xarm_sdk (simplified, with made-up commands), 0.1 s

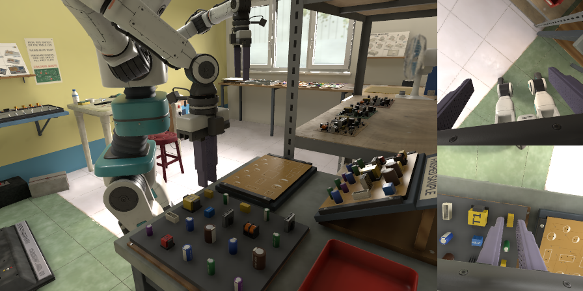R 227 -461 924, 0 0 -100, 75 66 0, 22. L 439 39 1119, 0 0 -100, 0 -100 0, 128. Base. Camera 170 -1041 1217, 14 93 -34, 99 -16 -4
right.set_servo_cartesian([227.3, -460.8, 924.0, -180.0, -0.1, 131.5])
right.set_gripper_position(144)
left.set_servo_cartesian([438.7, 39.0, 1118.7, 179.9, -0.1, 0.0])
left.set_gripper_position(850)
base.move(0.0, 0.0, 0.0)

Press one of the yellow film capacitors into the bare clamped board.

right.set_servo_cartesian([227.4, -460.4, 924.3, -179.9, -0.1, 131.6])
left.set_servo_cartesian([438.7, 39.0, 1118.6, 180.0, -0.1, 0.0])
